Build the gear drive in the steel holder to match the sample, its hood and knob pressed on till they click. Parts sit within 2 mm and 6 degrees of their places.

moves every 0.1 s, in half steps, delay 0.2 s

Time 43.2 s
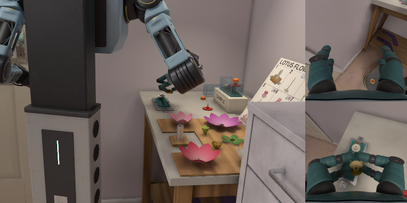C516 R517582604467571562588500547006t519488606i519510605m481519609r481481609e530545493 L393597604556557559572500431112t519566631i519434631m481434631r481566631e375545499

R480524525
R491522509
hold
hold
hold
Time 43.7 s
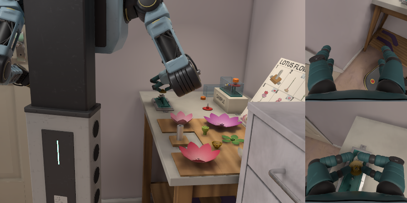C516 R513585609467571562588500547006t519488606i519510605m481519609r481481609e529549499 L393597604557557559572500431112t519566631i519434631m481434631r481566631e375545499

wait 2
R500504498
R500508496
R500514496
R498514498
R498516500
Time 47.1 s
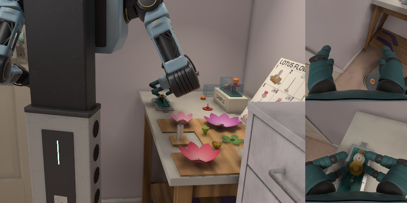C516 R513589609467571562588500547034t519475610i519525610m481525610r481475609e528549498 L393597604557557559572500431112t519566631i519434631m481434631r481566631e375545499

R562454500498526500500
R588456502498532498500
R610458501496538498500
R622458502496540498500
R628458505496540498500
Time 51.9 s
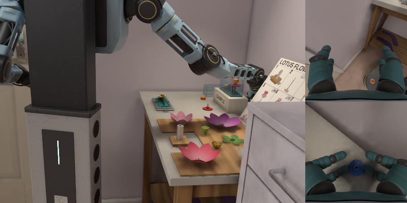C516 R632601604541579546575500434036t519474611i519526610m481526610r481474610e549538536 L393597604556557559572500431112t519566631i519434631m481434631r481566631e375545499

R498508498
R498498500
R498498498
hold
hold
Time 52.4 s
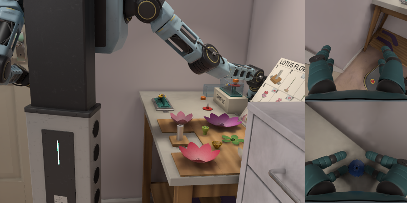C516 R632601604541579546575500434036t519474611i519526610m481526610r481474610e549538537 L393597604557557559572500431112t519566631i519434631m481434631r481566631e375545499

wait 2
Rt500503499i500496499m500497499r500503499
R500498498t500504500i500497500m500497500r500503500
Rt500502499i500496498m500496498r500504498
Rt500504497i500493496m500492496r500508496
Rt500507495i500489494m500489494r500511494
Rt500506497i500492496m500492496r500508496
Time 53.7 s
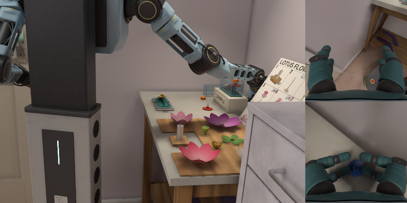C516 R633601604541579546575500434014t519483607i519513605m481521608r481479608e549538536 L393597604557558559572500431112t519566631i519434631m481434631r481566631e375545499

R498476498
R498478500
hold
hold
hold
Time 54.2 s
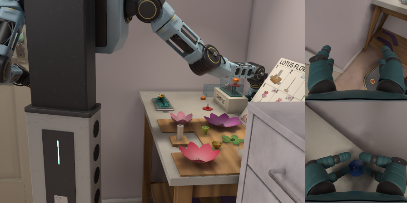C516 R633597604541579546575500434014t519483607i519513605m481521608r481479608e550538534 L393597604557557559572500431112t519566631i519434631m481434631r481566631e375545499

hold
hold
hold
R496496498
hold
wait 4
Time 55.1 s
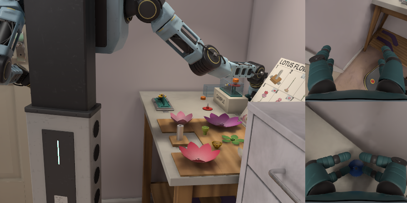C516 R632597604541579546575500434014t519483607i519513605m481521608r481479608e550538534 L393597604556558559572500431112t519566631i519434631m481434631r481566631e375545499

hold
R498494498
R498478498
R496458498
R490438499500498500500
R482426499500496500500
R472416498498492502500
R462410497498490502500
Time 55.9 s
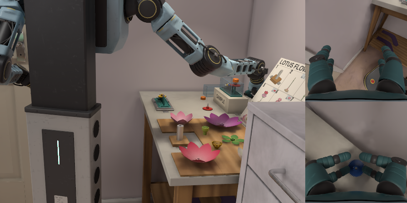C516 R631589604541579546575500434014t519483607i519513605m481521608r481479608e550538530 L393597604556558559572500431112t519566631i519434631m481434631r481566631e375545499

R452402499498486504500
R442398498498484504500
R432396497496480504500
R424396497496478504500
R412400498496474504500e506488464
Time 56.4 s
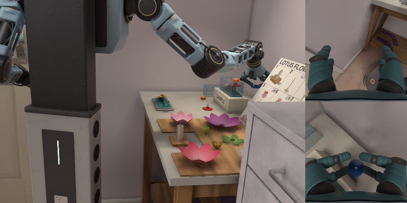C516 R622570604535580548581500441014t519483607i519513605m481521608r481479608e551538522 L393597604557557559572500431112t519566631i519434631m481434631r481566631e375545499

R400404497496470504500
R386418496496466504500
R374434496498462502500
R364462495500458502500
R356488496500456502500
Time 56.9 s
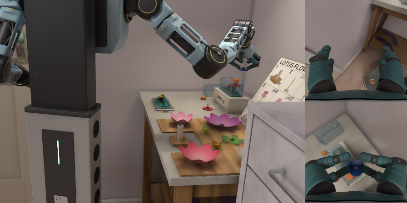C516 R602553603525582552591499458014t519483607i519513605m481521608r481479608e550537515 L393597604556557559572500431112t519566631i519434631m481434631r481566631e375545499

R356514496502454502500
R356532496504454502500e455530457
R360546497506456502500
R362556495506456500500
R364562495506456502500
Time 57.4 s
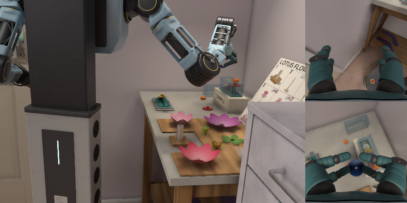C516 R574555603509581558599499487014t519483607i519513605m481521608r481479608e542543507 L393597604556558559572500431112t519566631i519434631m481434631r481566631e375545499

R364564497504456502500
R364560497504456502500
R362556497504454502500
R358548496504452502500
R356542496502450502500
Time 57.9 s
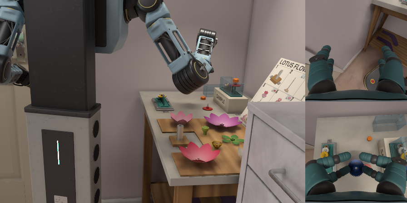C516 R547567603491579561599499516014t519483607i519513605m481521608r481479608e532547499 L393597604556557559572500431112t519566631i519434631m481434631r481566631e375545499

R358536498500450502500
R366536499500450502500
R388542498500452502500
R414552498500456502500
R448556498498464502500
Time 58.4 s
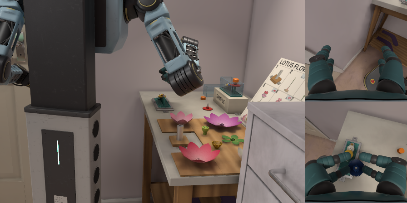C516 R520575602472579555588499547014t519483607i519513605m481521608r481479608e530548498 L393597604557557559572500431112t519566631i519434631m481434631r481566631e375545499

R472552500500476502500
R490536499500486502500
R496520500500494500500
hold
hold
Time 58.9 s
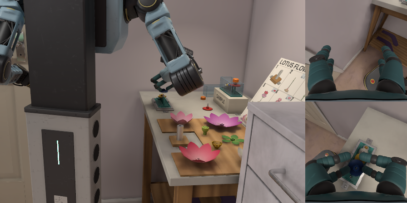C516 R513584602462579549579500561014t519483607i519513605m481521608r481479608e531548499 L393597604557557559572500431112t519566631i519434631m481434631r481566631e375545499

hold
hold
hold
hold
R500500500
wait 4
R500502500498500500500
R500504498494500496500
R500508498492500493500
R500510500492500493500
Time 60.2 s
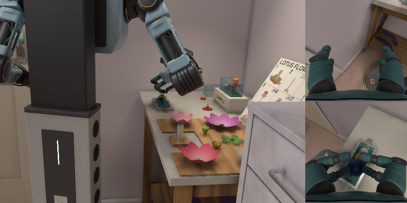C516 R513584602463579548579500562014t519483607i519513605m481521608r481479608e531548500 L393597604557557559572500431112t519566631i519434631m481434631r481566631e375545499

R500510500494500496500
R500512500
R500512498
R498514498
R498514498
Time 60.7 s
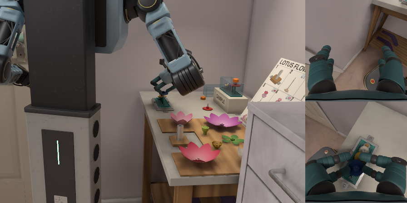C516 R513587602465582545579500562014t519483607i519513605m481521608r481479608e532548501 L393597604557557559572500431112t519566631i519434631m481434631r481566631e375545499

R498514500
R500512500
R500510500
R500510500
R500510500
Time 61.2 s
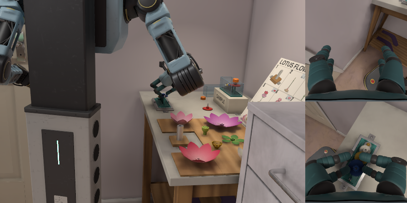C516 R513589602465582545579500562014t519483607i519513605m481521608r481479608e531549501 L393597604557557559572500431112t519566631i519434631m481434631r481566631e375545499

R498508500
R500498500
R500498500
R500498500
hold
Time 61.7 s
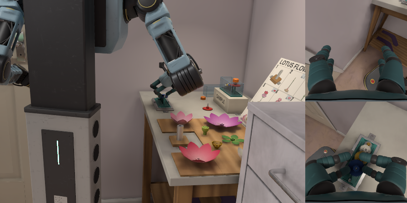C516 R513590602465582545579500562014t519483607i519513605m481521608r481479608e531549501 L393597604557557559572500431112t519566631i519434631m481434631r481566631e375545499

hold
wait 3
Rt500499501i500502502m500495498r500505498
Rt500495502i500508504m500501500r500500501
Rt500492504i500512506m500505502r500495502
Rt500492503i500511504m500506502r500494502
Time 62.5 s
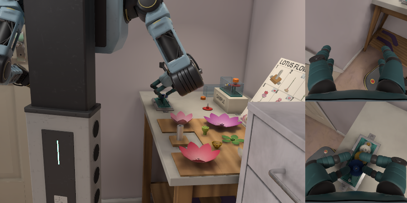C516 R513590602465582545579500562017t519482608i519515606m481521608r481479609e531549501 L393597604557557559572500431112t519566631i519434631m481434631r481566631e375545499

hold
hold
Rr500499500
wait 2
R500482500t500497503i500503503m500503503r500497503
R500468498500504500500
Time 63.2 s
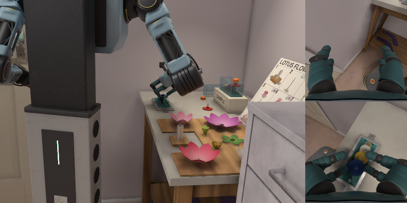C516 R513590602465582545579500562036t519474611i519526610m481526610r481474610e531549501 L393597604557557559572500431112t519566631i519434631m481434631r481566631e375545499

R510460499502512500500t500498502m500502502r500498502
R522464497502522502500
R540472497504532502500
R555478494506540502500
R569484493506546502500
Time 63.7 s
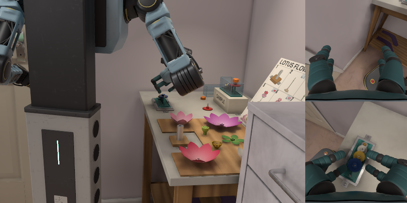C516 R516584602469582549584500554041t519471613i519529613m481529613r481471613e530548499 L393597604557557559572500431112t519566631i519434631m481434631r481566631e375545499

R575490493508550503500
R581496493508550503500
R583502494508550501500
R587508494508550501500
R589514492508550501500
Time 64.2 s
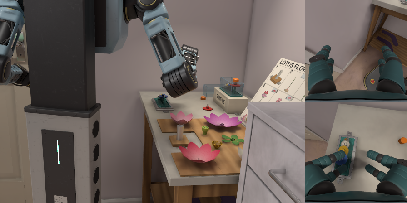C516 R531582601485578560597500524041t519471613i519529613m481529613r481471613e524549494 L393597604557557559572500431112t519566631i519434631m481434631r481566631e375545499

R591520492506552498500
R591522492506552498500
R591524494506552498500
R591526494508552497500
R589526494508552497500
